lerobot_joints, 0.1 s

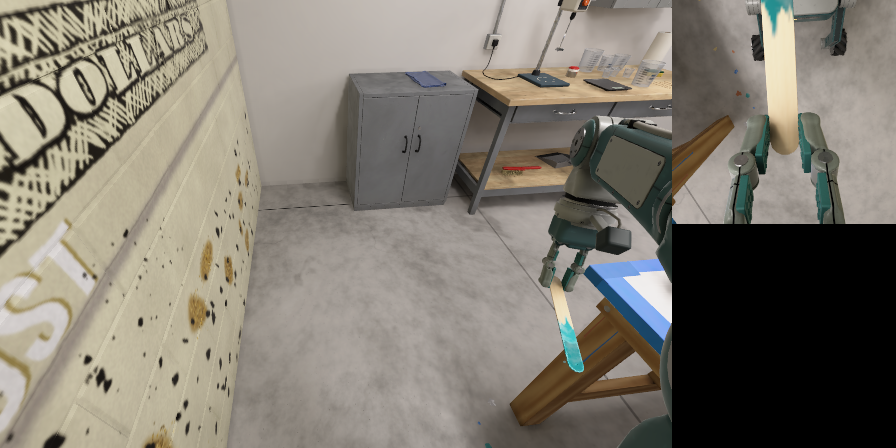R joints 8 10 94 -3 98 -7, 398 -65 245, -37 0 -93, 1 100 0, 17. Base. Camera 22 177 612, 73 21 -65, 28 -96 0
{"j1.pos": 8.1, "j2.pos": 9.9, "j3.pos": 93.7, "j4.pos": -2.9, "j5.pos": 98.0, "j6.pos": -7.2, "grip.pos": 24, "forward.pos": 0.0, "left.pos": 0.0, "turn_left.pos": 0.0}

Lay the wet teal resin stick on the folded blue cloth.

{"j1.pos": 8.1, "j2.pos": 10.0, "j3.pos": 93.7, "j4.pos": -3.0, "j5.pos": 98.1, "j6.pos": -7.2, "grip.pos": 13, "forward.pos": 35.5, "left.pos": 11.3, "turn_left.pos": 0.2}
